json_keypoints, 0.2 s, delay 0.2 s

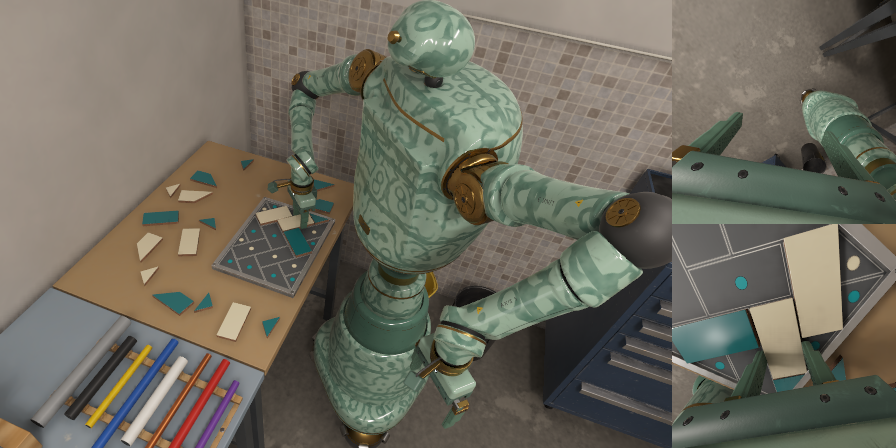R 225 -248 830, 0 0 -100, 3 -100 0, 49. L 212 441 997, 0 0 -100, -1 -100 0, 110. Base. Camera 599 713 1808, -33 -64 -69, -92 39 8
{"right": {"points": [225.0, -248.0, 950.5, 223.9, -213.7, 830.4, 226.1, -283.1, 830.6]}, "left": {"points": [212.0, 441.2, 1117.0, 211.8, 376.0, 997.1, 212.6, 506.0, 996.8]}, "base": [0.0, 0.0, 0.000]}

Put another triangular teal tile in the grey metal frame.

{"right": {"points": [225.0, -247.8, 951.0, 223.8, -206.1, 830.9, 226.5, -290.4, 831.2]}, "left": {"points": [212.0, 441.2, 1116.9, 211.9, 376.0, 997.1, 212.7, 506.0, 996.8]}, "base": [-0.1, 0.0, 0.001]}
